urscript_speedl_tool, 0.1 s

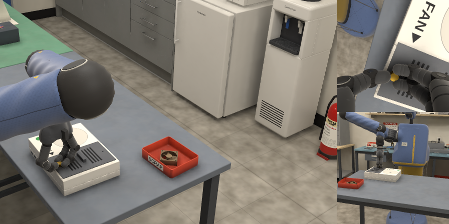R -305 952 1247, 1 100 0, 59 0 81, 3, tips 0 -15 158, 15 9 159, -15 10 160. Camera 1020, 2 51 86, 100 -5 0

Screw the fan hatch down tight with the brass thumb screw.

speedl(in_tool([-0.002, -0.001, 0.000, -0.01, -0.04, 0.10]), a=5)
rq_move(255)
set_thumb([0.000, 0.000, 0.000])
set_index([0.000, 0.000, 0.000])
set_middle([0.000, 0.000, 0.000])
